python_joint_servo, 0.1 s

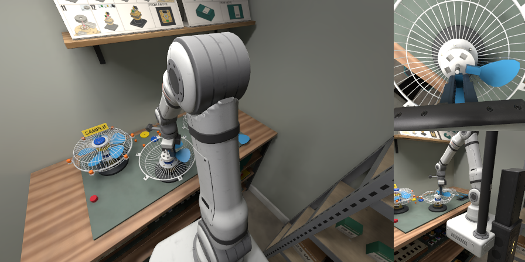R joints 0 12 126 0 42 124, 457 -3 151, 0 0 -100, 83 -56 0, 13. Torso joints 519. Base. Camera -3 111 707, 66 -35 -67, -47 -88 0
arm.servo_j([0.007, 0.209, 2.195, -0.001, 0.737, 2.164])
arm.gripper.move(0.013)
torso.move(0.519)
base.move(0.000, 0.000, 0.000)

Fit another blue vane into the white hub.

arm.gripper.move(0.023)
